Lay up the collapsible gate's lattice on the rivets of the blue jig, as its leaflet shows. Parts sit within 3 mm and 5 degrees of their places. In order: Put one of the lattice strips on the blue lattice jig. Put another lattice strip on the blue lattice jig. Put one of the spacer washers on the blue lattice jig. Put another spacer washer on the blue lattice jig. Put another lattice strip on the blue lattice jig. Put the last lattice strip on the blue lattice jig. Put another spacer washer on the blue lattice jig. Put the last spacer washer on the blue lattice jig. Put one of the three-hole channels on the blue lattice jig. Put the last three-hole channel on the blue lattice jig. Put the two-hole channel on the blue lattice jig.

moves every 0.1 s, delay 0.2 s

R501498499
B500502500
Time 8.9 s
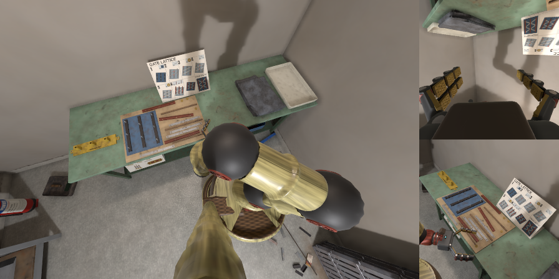C569 R522677338538510592408503538132e514567267

R501499499 B499509500
B499518500
B498526500
B498534500
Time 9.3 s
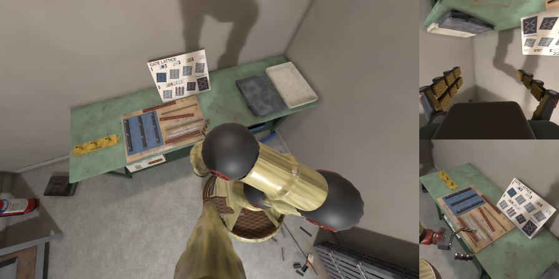C569 R521677338538511592407503538132e513567266

B497541500
B497546500
B497550500
B497553500
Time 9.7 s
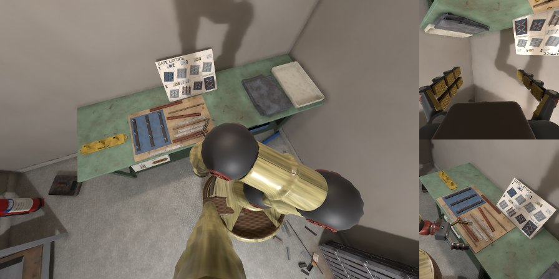C569 R521677338538510592407503538132e516567267

B496554500
B496554500
B497551500
B497547500
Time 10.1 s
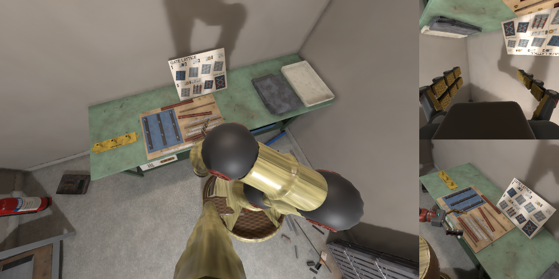C569 R521677338538510592408503538132e517567267

B497542500
B498535500
B499527500
B499519500
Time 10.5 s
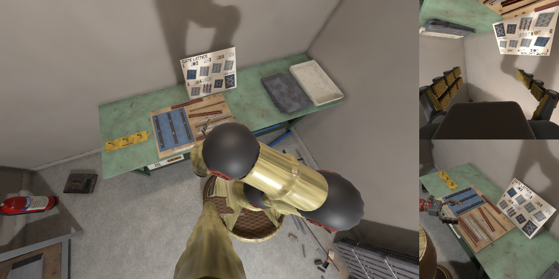C569 R522677339538510592408503538132e517567267

B499510500
hold
hold
hold
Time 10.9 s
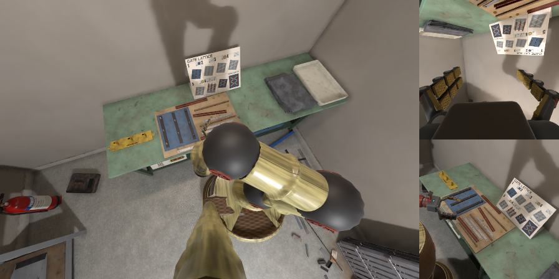C569 R523677339538510592408503538132e516567267

hold
R499499499
R501498499
R505498498499502500500
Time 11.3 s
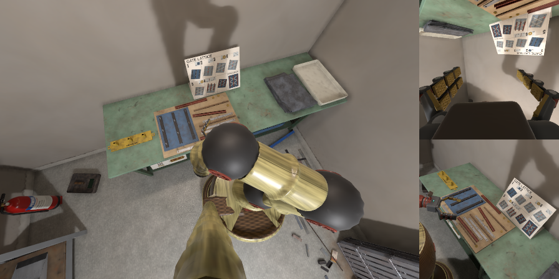C569 R521677338538510592408503538132e514567267

R509497498497506501500
R512496497494510502500
R515495495492513503500
R518496491490515505500
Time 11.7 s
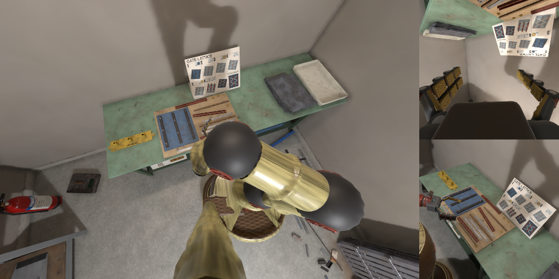C569 R524676338543514589410504543132e515566267

R518497487487517507500
R515498482484519510500
R510499478483520513500
R503499474482519517500
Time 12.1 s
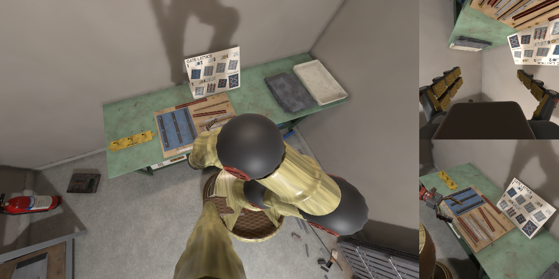C569 R530676334559531574421506561132e521557266

R493499472481518521500
R483497471481517524500
R472493473483515527500
R463488478485512530500
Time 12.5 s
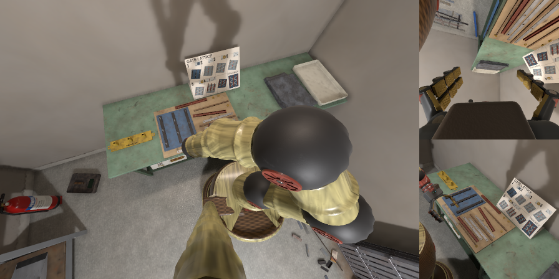C569 R529676323563564545438505578132e533546262

R456482484488510531500
R452475490492508531500
R451470496495507531500
R453465501498506530500
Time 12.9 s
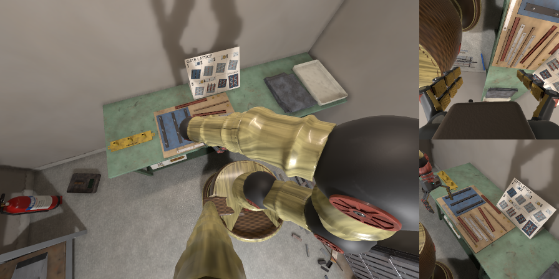C569 R512671315535591522451498587132e547538253

R458462506501505527500
R464462508502504524500
R471464509503503520500
R479469509503502516500
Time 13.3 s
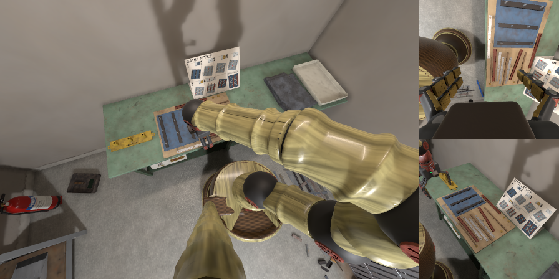C569 R493657316498598520463481591132e559535243

R486476507503502512500
R492485504502501508500
R497492501
hold
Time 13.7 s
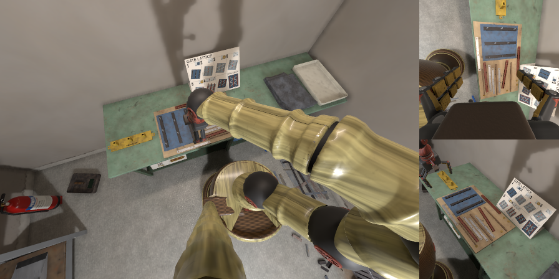C569 R484646320478595524472470591132e565535236

hold
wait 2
R502498498
R502497497
Re494475507
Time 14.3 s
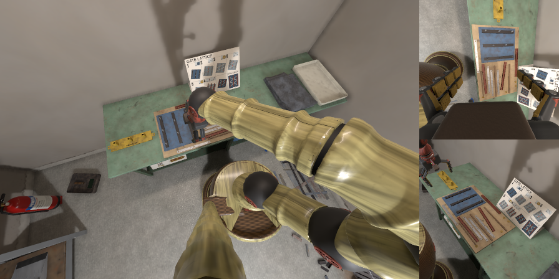C569 R483645320476594524472470591132e565536235

R502498498
R502498499
hold
hold
R501500499
